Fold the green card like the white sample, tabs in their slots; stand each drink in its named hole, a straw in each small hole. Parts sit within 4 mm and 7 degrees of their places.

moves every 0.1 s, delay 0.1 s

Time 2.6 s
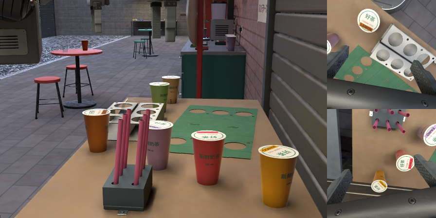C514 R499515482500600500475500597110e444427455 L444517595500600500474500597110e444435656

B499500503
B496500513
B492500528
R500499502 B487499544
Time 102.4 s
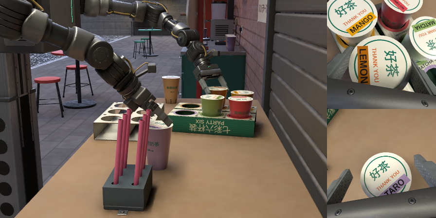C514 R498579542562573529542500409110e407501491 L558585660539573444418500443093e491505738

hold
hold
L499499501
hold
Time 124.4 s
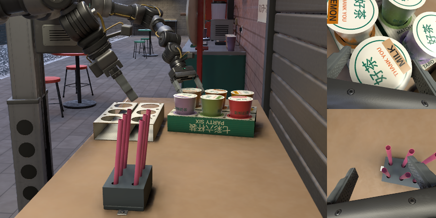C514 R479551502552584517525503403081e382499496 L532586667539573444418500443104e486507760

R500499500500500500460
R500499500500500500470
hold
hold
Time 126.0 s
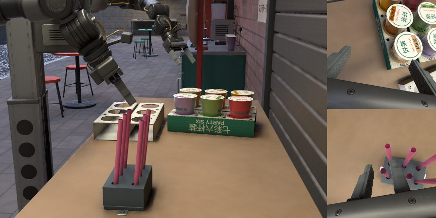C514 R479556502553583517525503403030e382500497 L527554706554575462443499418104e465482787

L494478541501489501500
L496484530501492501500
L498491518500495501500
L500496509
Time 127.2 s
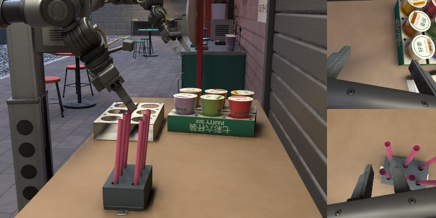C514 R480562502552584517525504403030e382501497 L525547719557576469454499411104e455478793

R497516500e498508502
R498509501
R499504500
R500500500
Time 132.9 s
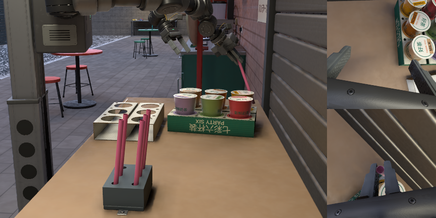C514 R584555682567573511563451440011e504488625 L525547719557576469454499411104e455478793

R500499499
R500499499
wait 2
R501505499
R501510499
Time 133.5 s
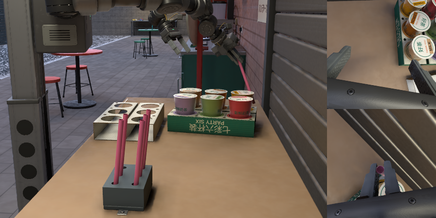C514 R584554682567573511563451440011e504488624 L525547719557576469454499411104e455478793

R500511500
R499507502
R497505503
R497503503
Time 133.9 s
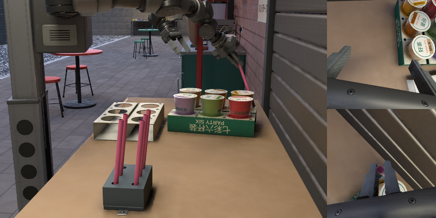C514 R584558682567573511563451440011e504490625 L525547719557576469454499411104e455478793

R498501502501500500500
R501499498503500502500
R506497491507500505500
R511495484511500507500
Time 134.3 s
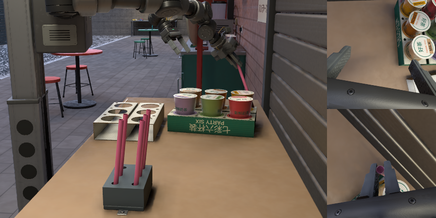C514 R584558682566574513564453439011e505490622 L525547719557576469454499411104e455478793

R514492479514500509500
R516492476515500511500
R518496474515500512500
R519499474516500511500
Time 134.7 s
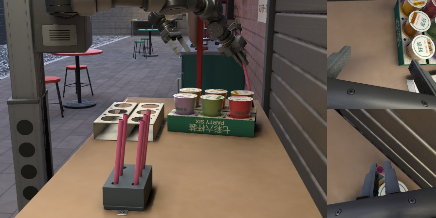C514 R589556675558577525568471433011e509489611 L525547719557576469454499411104e455478793

R518503475515500511500
R516505477514500509500 L500500500
R510517485509500506500
R504528494
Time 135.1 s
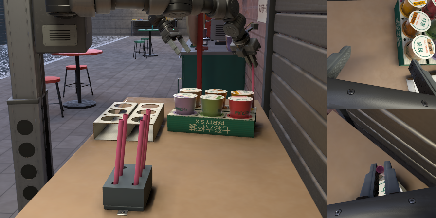C514 R596556665546578542570496429011e512492603 L525547719557576469454499411104e455478793

R500531500
R500526501
R500516500
hold
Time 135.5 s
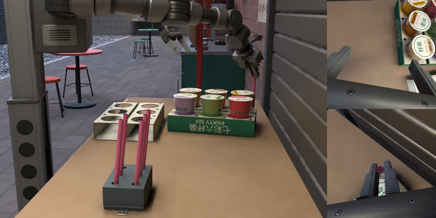C514 R597567664545578545571500429011e510500606 L525547720557576469454499411104e455478793

hold
hold
hold
hold
hold
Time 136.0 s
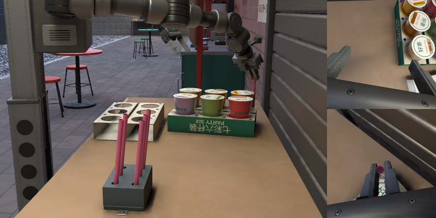C514 R597569664545578544570500429011e510501606 L525547719557576469454499411104e455478793

R500500501
hold
hold
hold
R500500500500500500515
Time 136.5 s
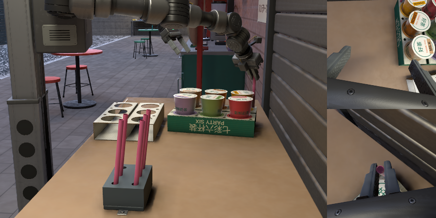C514 R597569664545578544570500429011e510501607 L525547719557576469454499411104e455478793

hold
hold
hold
R500498500 L499499502
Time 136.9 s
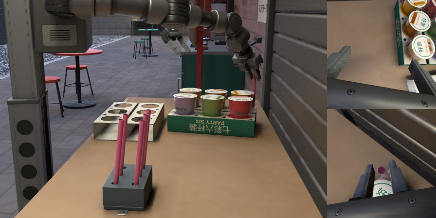C514 R597569664545578544570500429026e510501607 L525547719557576469454499411104e455478793

R500488499 L498498513500497500500
R498477497 L496497526501493501500
R491474486500502501500 L493496542501488501500
R482476473500503501500e510487438 L491495553501485501500e466497516
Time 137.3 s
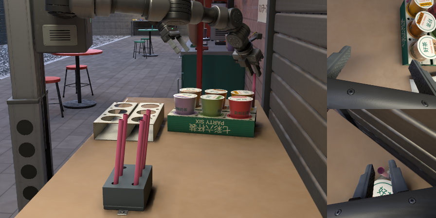C514 R597563663545578544570500429026e511498604 L524546726558577473459499409104e452478795

R474483457500505501500 L490494562501483501500
R468489446500506501500 L490493567501482502500
R463496440500507501500 L490493567501482502500
R462498440500507501500 L490493564501482501500
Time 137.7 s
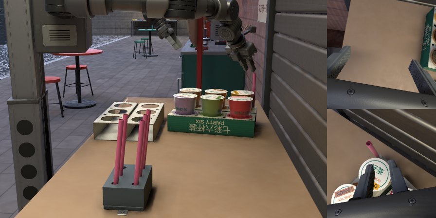C514 R586557646547578540564500424026e513494575 L521544752561578488482499402104e437478802

R462498440500507502500 L492495553501485501500
R462498440500507502500 L494497538501490501500
R462499439500507502500 L497498521501494501500
R462500438499507502500 L499499508
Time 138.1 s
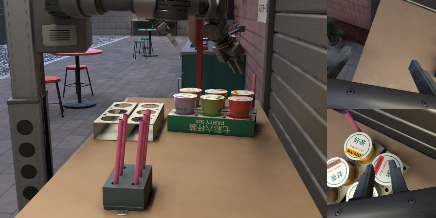C514 R569556619551579535556501417026e503494541 L518542772561579500501500400104e424481805

R462499438499507502500
R462499439500508502500
R461499440500508502500
R461499440500507502500e456493451
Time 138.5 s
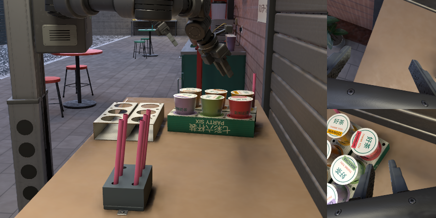C514 R553555595553580529547502411026e489493520 L518542772561579501501500400104e425481805

R462498440500507502500 Le499497500
R462499439500507502500
R462498439499508502500
R461499439499508502500
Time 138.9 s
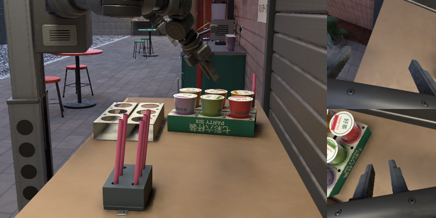C514 R540554574554581525539502408026e474491507 L518542772561579501501500400104e425480805

R462498441500507502500
R462498441500507502500
R462497440500507502500
R462497440499507502500
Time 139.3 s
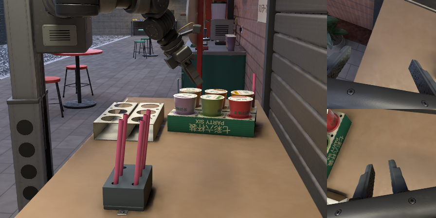C514 R523553548554582518528503404026e442490492 L518542772561579501501500400104e425480805

R462498440499507501500
R463498440500508501500
R463498441500508501500e435499498
R463497441500507502500e440501502
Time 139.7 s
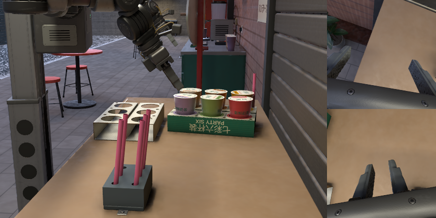C514 R509552526555583513519503402026e421489489 L518542772561579501501500400104e425480805

R464499444500506502500e447502505
R467502449500506501500
R476509462499505501500
R485514475499504501500
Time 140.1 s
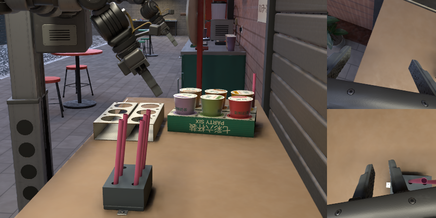C514 R494553503554584508510503401026e396489491 L518542772561579501501501400104e425480805

R493512488
hold
hold
R500500500
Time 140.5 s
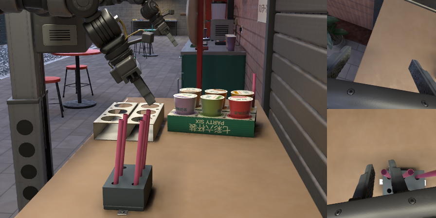C514 R492556500554584506508503400026e394489492 L518542772561579501501501400104e425480805

hold
R500503500500500500504
R500509501
R500516501
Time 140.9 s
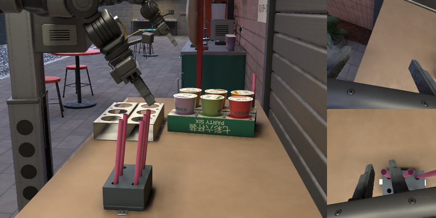C514 R492556500554584506508503400030e394489492 L518542772561579501501501400104e425480805

R499519500
R498519500
R497518500
R498514501e498506501
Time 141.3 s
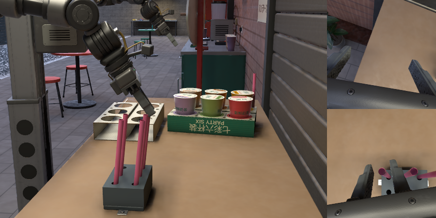C514 R492565500554584506508502400030e395490492 L518542772561579501501501400104e425480805

R499508501
hold
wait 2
R500500500500500500480
hold
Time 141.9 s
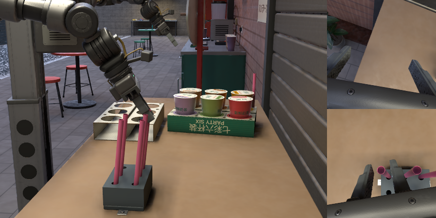C514 R492567501554584506508503400030e395491492 L518542772561579501501501400104e425480805

hold
hold
R500497500500500500497
R500489500
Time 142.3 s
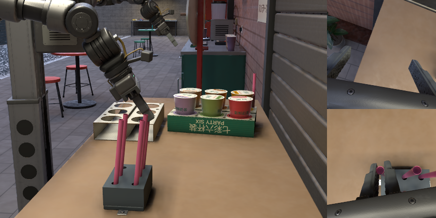C514 R492567501554584506508503400011e395491492 L518542772561579501501501400104e425480805

R501479499
R502469500
R507463505499499500500
R516462517498497499500
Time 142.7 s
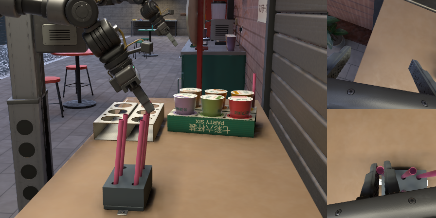C514 R492558501554584506508502400010e394489492 L518542772561579501501501400104e425480805

R525468531497494499500e529499494
R533478545496492498500
R538485553495491498500
R538488558495491498500
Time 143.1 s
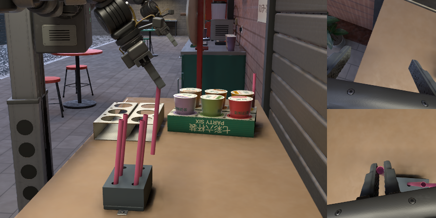C514 R501547511555583507515498401010e404488490 L518542772561579501501501400104e425480805

R537488559495491498500
R535488560495491498500
R534488561495491498500
R533488560495491498500
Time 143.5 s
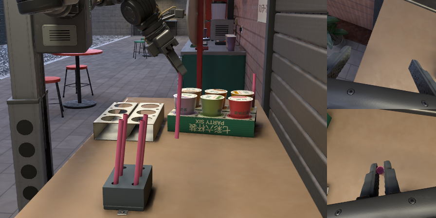C514 R517541538556582508529490405010e439488491 L518542772561579501501501400104e425480805

R532488562495491498500e578491527 Le499500500
R530488563495491498500e574478535
R528487563495492498500e567467539
R526487563495492498500e560460545
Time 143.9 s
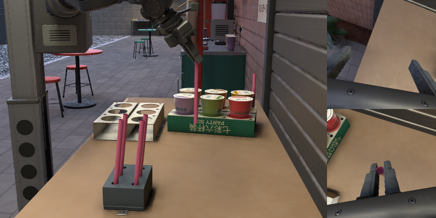C514 R530537562557581510540483410010e469481504 L518542772561579501501501400104e425480805

R525487565496492498500e554454552
R524488565495491498500e546448558
R522487564495491498500e539453561
R520487564495492498500e536468563
